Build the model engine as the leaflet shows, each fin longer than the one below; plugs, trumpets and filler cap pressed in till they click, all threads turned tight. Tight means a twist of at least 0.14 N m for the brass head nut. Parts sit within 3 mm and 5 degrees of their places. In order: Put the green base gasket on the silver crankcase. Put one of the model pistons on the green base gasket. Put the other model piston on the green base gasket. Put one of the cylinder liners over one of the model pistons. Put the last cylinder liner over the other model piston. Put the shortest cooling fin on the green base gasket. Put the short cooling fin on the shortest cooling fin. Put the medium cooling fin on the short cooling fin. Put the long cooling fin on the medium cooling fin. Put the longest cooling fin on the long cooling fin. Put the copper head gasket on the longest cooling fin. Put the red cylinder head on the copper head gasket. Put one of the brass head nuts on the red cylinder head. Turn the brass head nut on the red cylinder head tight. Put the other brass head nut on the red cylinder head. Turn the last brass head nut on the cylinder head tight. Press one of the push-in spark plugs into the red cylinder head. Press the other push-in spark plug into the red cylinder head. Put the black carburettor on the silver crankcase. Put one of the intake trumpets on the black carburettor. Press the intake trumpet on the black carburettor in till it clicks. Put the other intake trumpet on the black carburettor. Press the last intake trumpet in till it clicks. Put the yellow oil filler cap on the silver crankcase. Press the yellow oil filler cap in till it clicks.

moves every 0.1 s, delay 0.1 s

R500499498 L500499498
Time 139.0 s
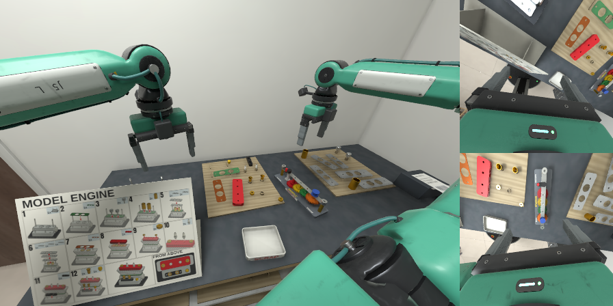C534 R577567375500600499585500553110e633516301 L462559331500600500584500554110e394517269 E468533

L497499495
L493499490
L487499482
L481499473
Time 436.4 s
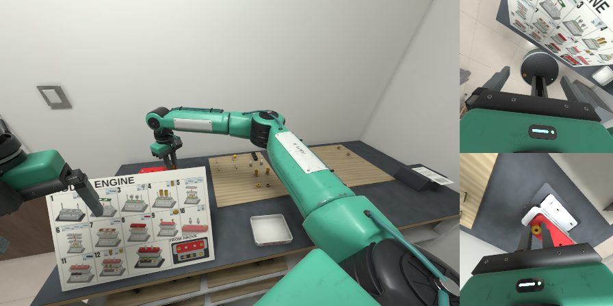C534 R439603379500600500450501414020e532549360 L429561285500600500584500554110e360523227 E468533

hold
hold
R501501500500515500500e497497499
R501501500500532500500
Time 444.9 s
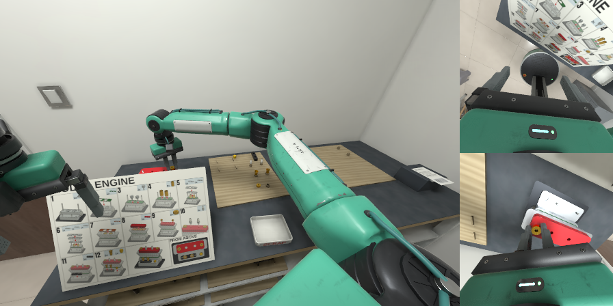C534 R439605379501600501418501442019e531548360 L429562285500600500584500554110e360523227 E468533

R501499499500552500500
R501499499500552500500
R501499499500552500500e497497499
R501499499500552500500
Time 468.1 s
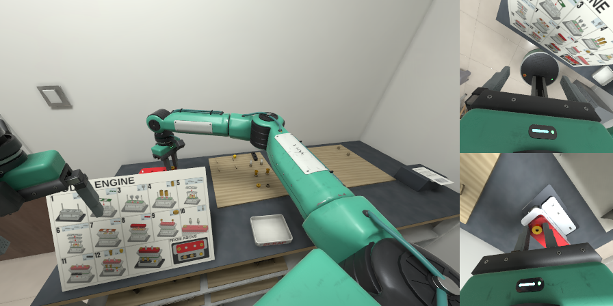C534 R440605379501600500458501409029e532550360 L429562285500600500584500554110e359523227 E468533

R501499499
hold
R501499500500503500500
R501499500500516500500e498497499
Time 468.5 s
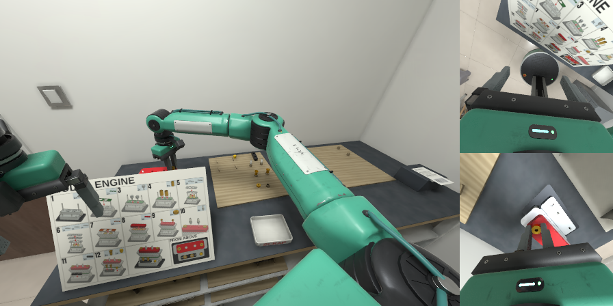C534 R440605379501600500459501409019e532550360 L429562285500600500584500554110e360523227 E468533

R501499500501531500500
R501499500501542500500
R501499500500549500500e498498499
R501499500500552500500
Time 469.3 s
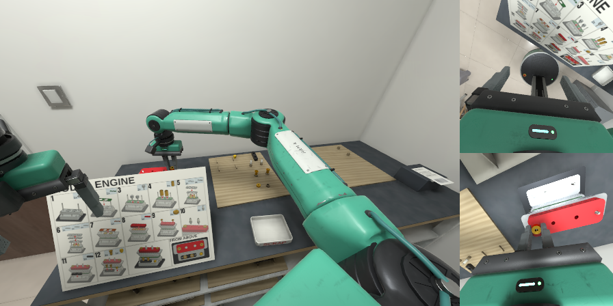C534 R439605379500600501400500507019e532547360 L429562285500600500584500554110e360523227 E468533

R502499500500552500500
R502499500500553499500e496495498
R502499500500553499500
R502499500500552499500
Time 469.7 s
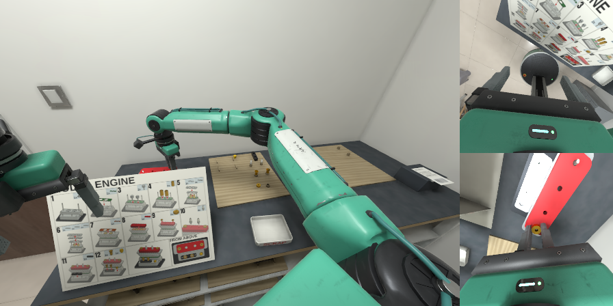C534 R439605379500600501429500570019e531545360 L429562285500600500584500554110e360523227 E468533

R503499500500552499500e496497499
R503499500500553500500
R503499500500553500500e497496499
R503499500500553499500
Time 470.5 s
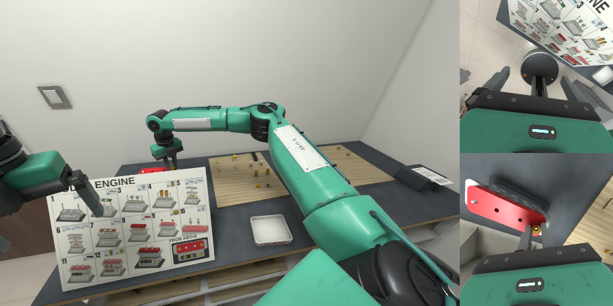C534 R440605379501600500579499561020e531542359 L429562285500600500584500554110e360523227 E468533

R502499500501553499500
R502499500500554500500e496494498
R502499500500554500500
R502499499500553500500
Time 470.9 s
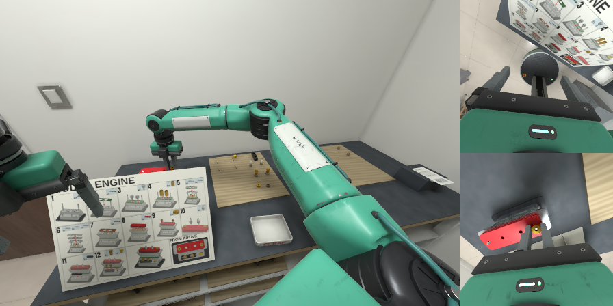C534 R440605379501600500599499485020e530539358 L429562285500600500584500554110e360523227 E468533

R502499499500553500500e496495498
R502499499500553500500
R501498499500552499500
R501498499500546500500e495493497
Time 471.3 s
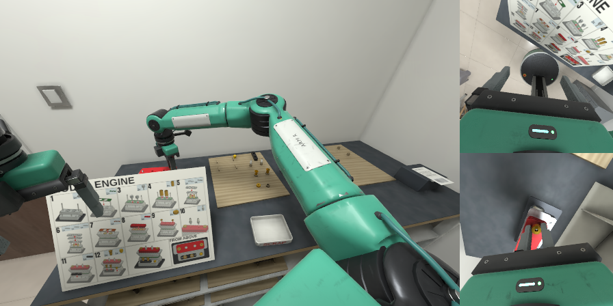C534 R440605379500600501558500418020e530536357 L429561285500600500584500554110e360523227 E468533

R501499499500538500500
R501499499500522500500
R500499499500508500500
hold
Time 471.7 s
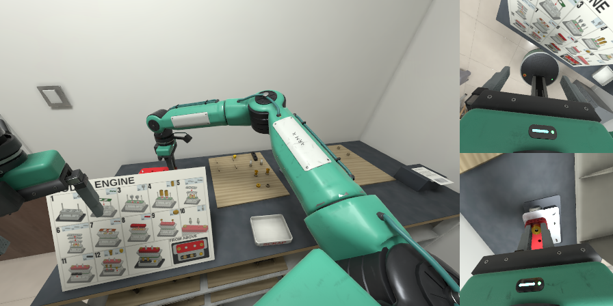C534 R440605379501600500508500400020e529534357 L429561285500600500584500554110e360523227 E468533

hold
R500499499500501500510
hold
hold
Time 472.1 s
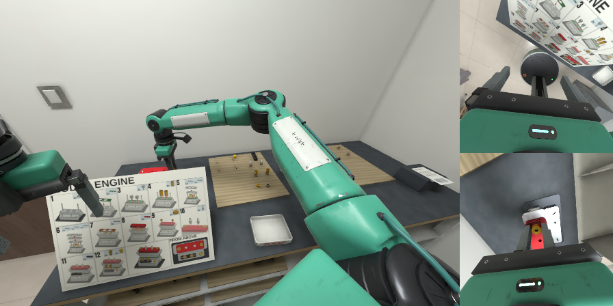C534 R440605379501600500506500400030e529533356 L429561285500600500584500554110e359523227 E468533

hold
R502499499500492501500
R502499499500478501500
R501499500500465500500
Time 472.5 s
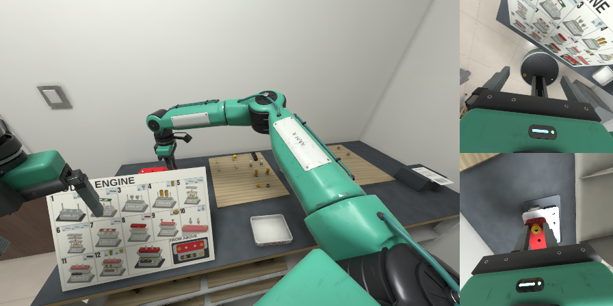C534 R440605379500600500515500401029e530534357 L429562285500600500584500554110e360523227 E468533

R500499500500457500500e497507501
R501499499500453500500
R501498499500451500500
R501499499500451500500e498507501
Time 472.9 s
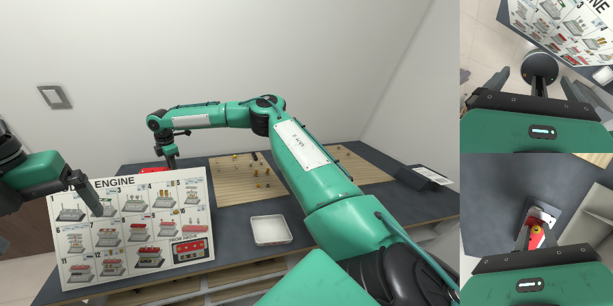C534 R440605379501600500573499431029e530536357 L429561285500600500584500554110e360523227 E468533

R501499500500452500500
R501499499500452500500
R501500499500451500500e499507501
R501499500500451500500
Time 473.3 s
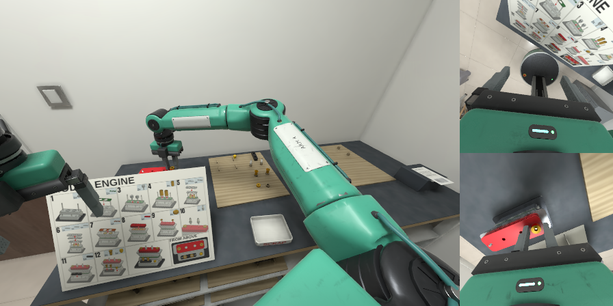C534 R440605379501600500600499499029e530540358 L429561285500600500584500554110e360523227 E468533

R501498500500452500500e497506501
R501499499500452500500
R501500499500452500500e497507501
R501500499500452500500
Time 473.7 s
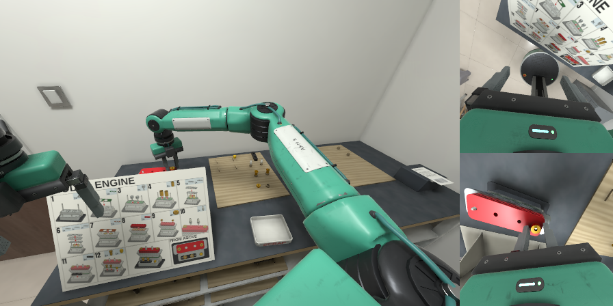C534 R440605379501600500574499567029e531542359 L429562285500600500584500554110e359523227 E468533

R501499499500451500500e498504500
R501499499500454500500
R500498499500461500500
R501499499500473500500
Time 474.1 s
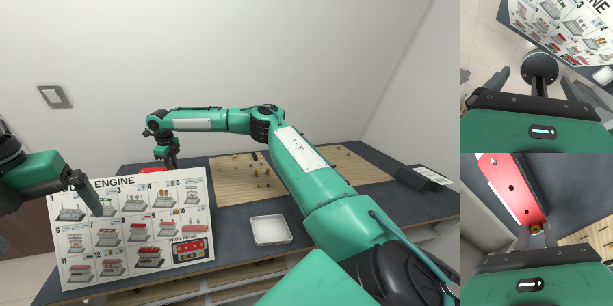C534 R440605379501600501513499599029e531543359 L429561285500600500584500554110e360523227 E468533

R501500499500488500500
hold
hold
R501498499500500500471
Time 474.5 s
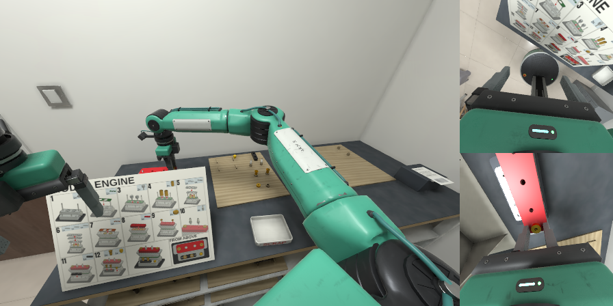C534 R440605379502600501495499600029e531545359 L429561285500600500584500554110e360523227 E468533

hold
R501499500
hold
R501499500500508500500e497498499
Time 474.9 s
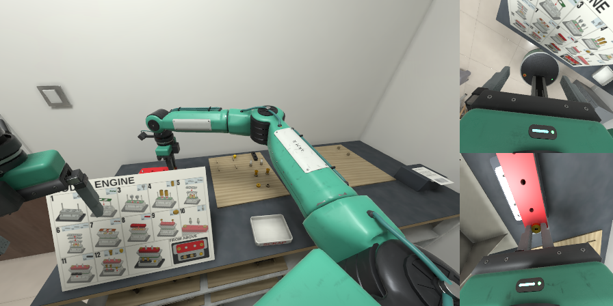C534 R440605379502600501495499600019e531545359 L429561285500600500584500554110e360523227 E468533

R501499500500522500500
R500499500501535500500
R500499500501544500500e498496498
R501499500501549501500
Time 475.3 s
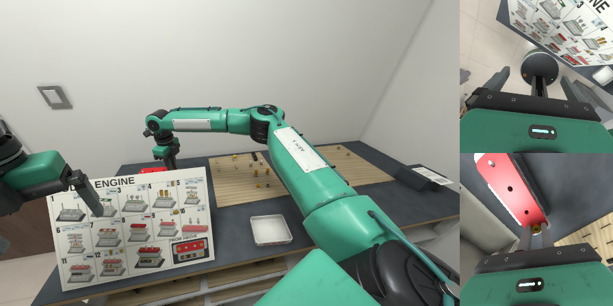C534 R440605379502600501532499595020e531544359 L429562285500600500584500554110e359523227 E468533

R501499500500550500500
R502499500500549500500e497497499
R502499500500549500500
R501499500501550500500e497495498
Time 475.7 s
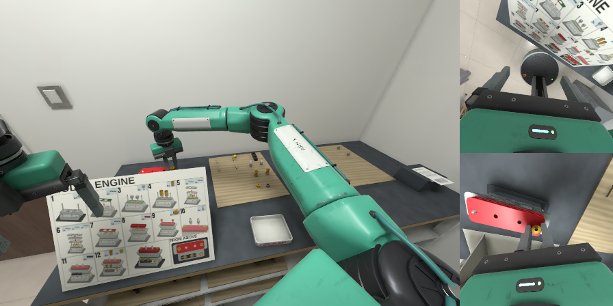C534 R440605379501600500588499548020e531542359 L429562285500600500584500554110e360523227 E468533

R501499500501550500500
R502499499500549500500e497495498
R502499499500549500500
R502499500500550500500
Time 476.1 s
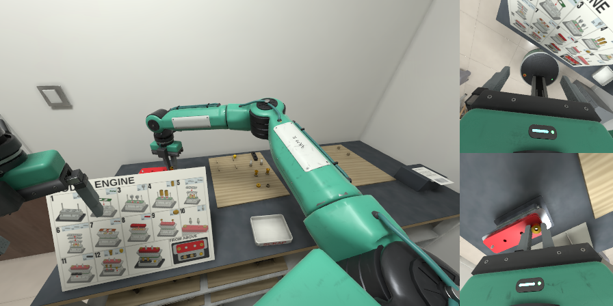C534 R440605379501600500597499475020e530539358 L429561285500600500584500554110e360523227 E468533

R502499500500550500500e496494498
R502499499500549500500
R501499498500549500500
R501499499500546500500e495496498
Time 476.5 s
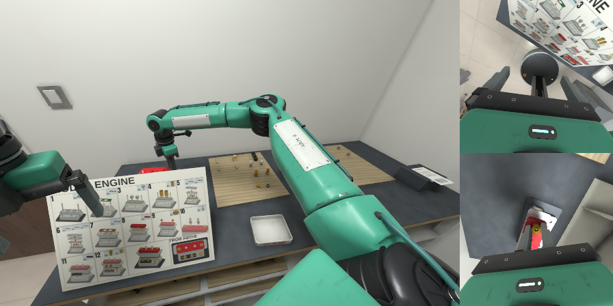C534 R440605379501600500554500416020e530536357 L429562285500600500584500554110e360523227 E468533

R501499499500541500500
R501499499500528500500
R500499499500512500500
hold
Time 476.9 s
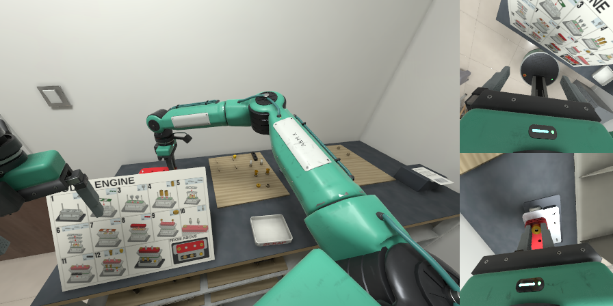C534 R440605379501600500506500400020e530534357 L429562285500600500584500554110e360523227 E468533

R500499499500501500500
hold
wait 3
R500499499500500500510
hold
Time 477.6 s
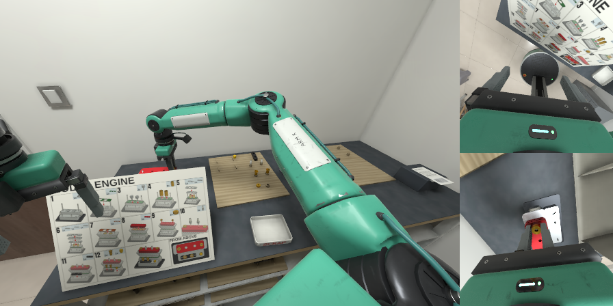C534 R440605379501600500505500400020e529534357 L429562285500600500584500554110e359523227 E468533

hold
hold
R502497499
R502491499
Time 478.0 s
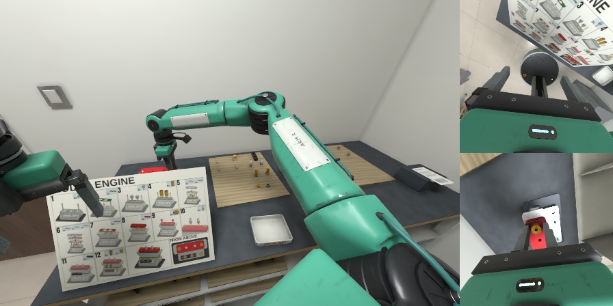C534 R440605379501600500505500400029e529534357 L429562285500600500584500554110e360523227 E468533

R503484499500500501508e500492498
R510481500500496501500
R520482500500489500500
R532489501500476500500
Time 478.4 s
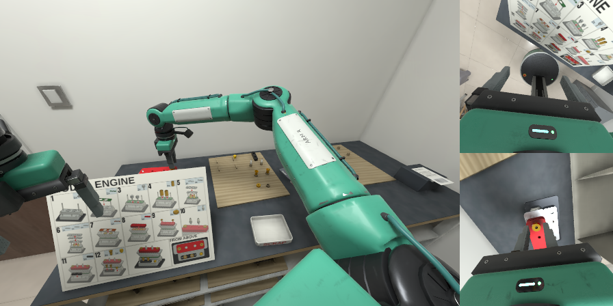C534 R443599379500600500510500401029e532531356 L429561285500600500584500554110e360523227 E468533

R543496502500463500500
R550499502500458500500e546505506
R553499502500457501500e550504503
R554499502500457500500e552506500
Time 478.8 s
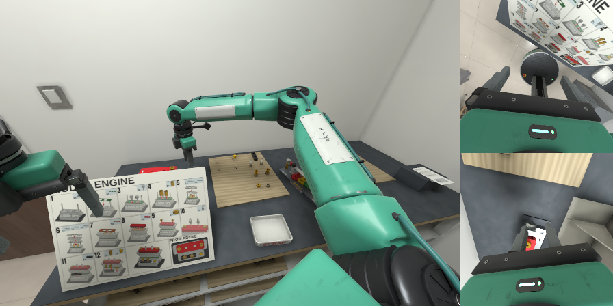C534 R461597380500600501561500421037e550531358 L429562285500600500584500554110e359523226 E468533

R554500501500457500500e550510498
R552501501500457500500e547511496
R550501502500457500500e543511494
R548501502500457499500e541512492
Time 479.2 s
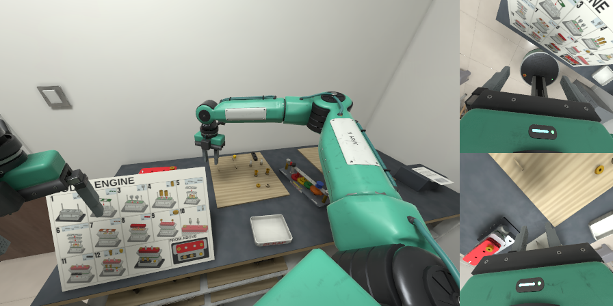C534 R485598381499600500597501476037e573535358 L428562285500600500584500554110e359524227 E468533

R546502501500458499500e537513491
R547504501500460500500e539513488
R551506501500461500500e541514485
R555510501501461499500e544517481
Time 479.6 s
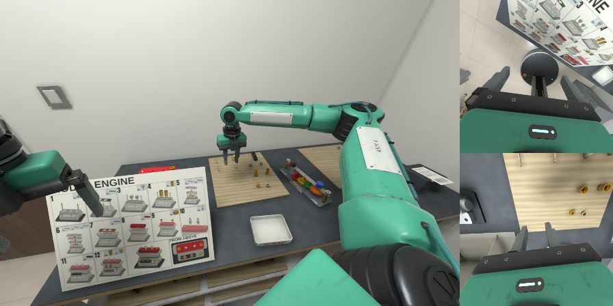C534 R506599383499600500593501538037e593540353 L428562285500600500584500554110e359523227 E468533

R556514502501461499500e542519479
R552518502500459500500e538518478
R543521501500461500500
R531530500501474499500
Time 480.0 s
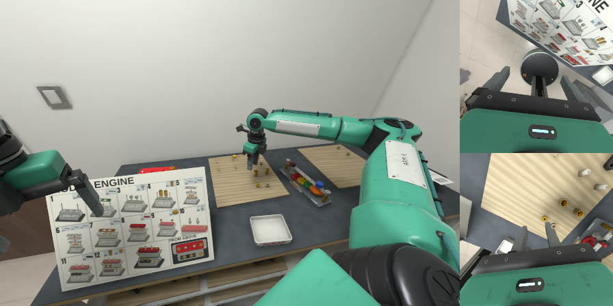C534 R529606384499600500554500584037e612548343 L428561286500600500584500554110e359523227 E468533

R520537500500488499500
R509535500
R502529499
R499521498501500500500
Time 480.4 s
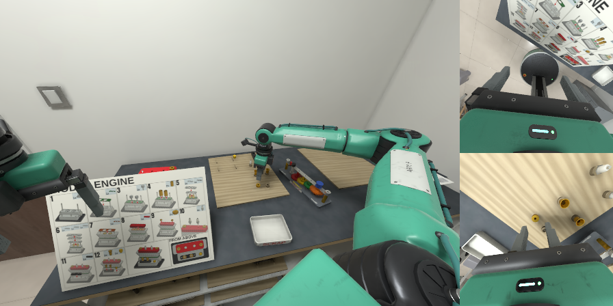C534 R537622384500600499539501592037e618554339 L428561286500600500584500554110e359524227 E468533

R499512499
R500505499
hold
hold
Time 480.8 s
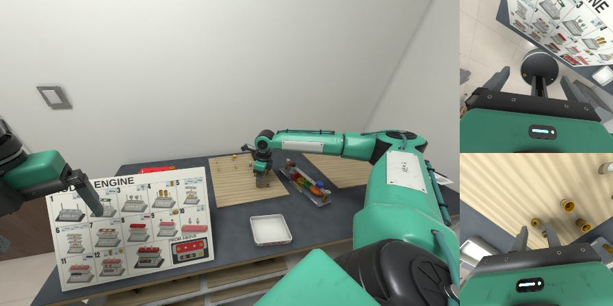C534 R537627384500600500538500592037e618556339 L428561286500600500584500554110e359523227 E468533

hold
hold
hold
R498499499
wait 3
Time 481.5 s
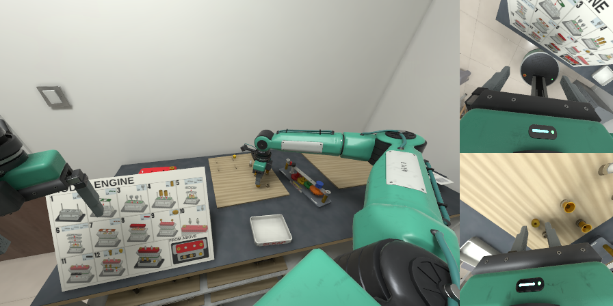C534 R536627384500600500538500592037e617556339 L428561286500600500584500554110e359523227 E468533

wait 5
R500504497500500499500
R500510497
R499512497
R500511498e496499503
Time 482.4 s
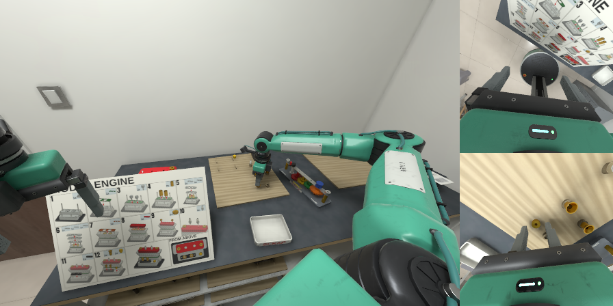C534 R536629384501600500538500592037e617556340 L428561286500600500584500554110e359523227 E468533

R500509498
R499507499
R500504499
hold
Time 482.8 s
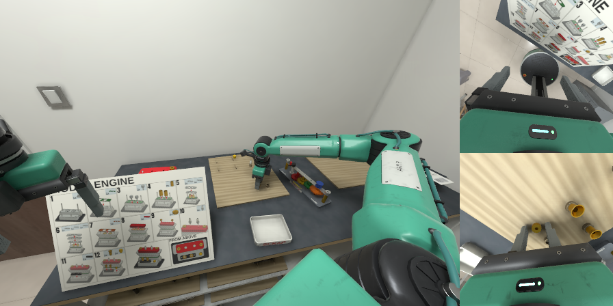C534 R536634384501600500538500592037e616556341 L428561286500600500584500554110e359523227 E468533

hold
R500499498500500500463
hold
hold
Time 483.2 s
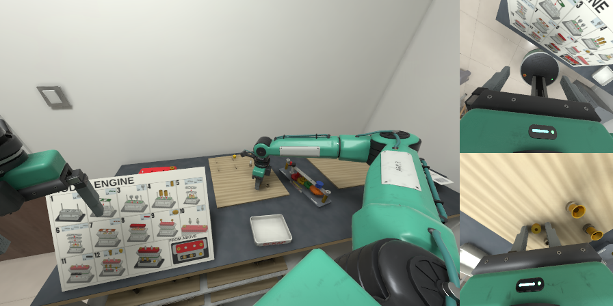C534 R537635384501600500538500592034e616556341 L428561286500600500584500554110e359523227 E468533

hold
hold
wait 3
R499492499
R499485499
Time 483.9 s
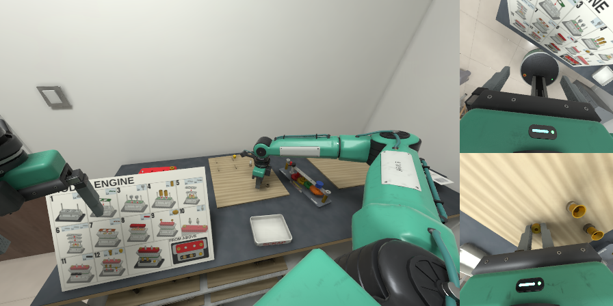C534 R537634384501600500538500592019e616556340 L428561286500600500584500554110e359523227 E468533

R500475499
R499466499
R492457498500499500500
R482452497500495499500e487484509
